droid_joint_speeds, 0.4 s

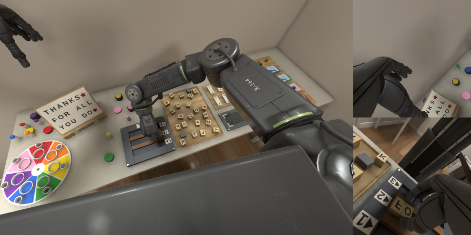R joints 83 1 -118 78 126 -78 -121, 355 30 41, -3 -1 -100, -99 -12 3, 27, tips 12 20 104, 20 59 105, 5 60 106, -8 35 47, -19 36 42. L joints 147 63 -124 118 90 -71 53, 482 260 393, 0 0 -100, -100 0 0, 81, tips 13 10 103, 18 -89 104, 3 -90 105, -11 -90 102, -24 -88 86. Torso joints 746. Base. Head -13 61. Camera 118 -12 597, 47 -11 -88, -22 -98 0

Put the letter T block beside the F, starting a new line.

[0.32, 0.16, -0.11, 0.37, 0.18, 0.06, -0.03, 0.61, 0.002, -0.005, 0.000, 0.000, 0.000, 0.000, 0.000, 0.000, 0.000, 0.000, -0.002, 0.012, 0.001, -0.007, 0.009, 0.00, 0.00, 0.00, 0.00, 0.00, 0.00, 0.01, 0.00, 0.000, 0.000, 0.000, 0.000, 0.000, 0.000, 0.000, 0.000, 0.000, 0.000, 0.000, 0.000, 0.000, 0.000, 0.000, 0.002, 0.000, 0.000, 0.000, 0.00, 0.00]
